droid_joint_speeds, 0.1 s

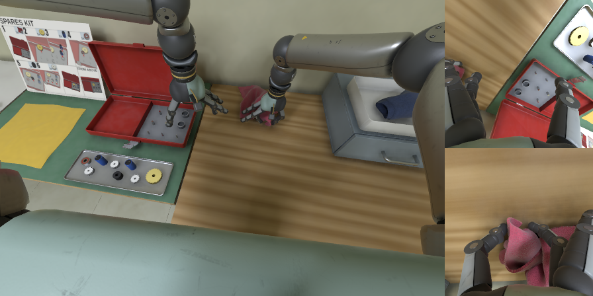R joints 100 14 -122 70 -64 18 61, 629 -126 18, 1 0 -100, 6 100 0, 33, tips 0 -27 145, 23 102 130, 0 24 147, -23 102 129. L joints 122 30 -115 112 -73 22 106, 485 143 171, -1 1 -100, -45 89 1, 126, tips 0 75 145, 23 -102 129, 0 -74 146, -23 -102 130. Torso joints 673. Base. Camera 122 8 585, 53 6 -85, 11 -99 0

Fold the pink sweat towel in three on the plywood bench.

[0.00, 0.00, 0.00, 0.00, 0.00, 0.00, 0.00, 0.89, 0.000, 0.000, 0.000, 0.000, 0.000, 0.000, 0.000, 0.000, 0.000, 0.000, 0.000, 0.000, 0.00, 0.00, 0.00, 0.00, 0.00, 0.00, 0.00, 0.00, 0.000, 0.000, 0.000, 0.000, 0.000, 0.000, 0.000, 0.000, 0.000, 0.000, 0.000, 0.000, 0.000, 0.000, 0.000, 0.00]
